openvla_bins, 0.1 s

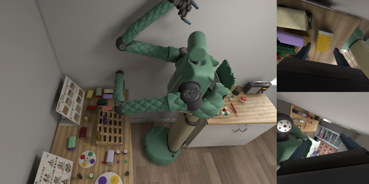R 407 -570 1199, 78 27 57, 42 -89 -16, 110. L -212 -16 1800, -8 81 58, 99 0 15, 76. Base. Camera 1462, 10 -64 -76

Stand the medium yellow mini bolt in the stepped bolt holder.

128 128 128 128 128 128 255 128 133 133 128 128 128 177 128 128 128
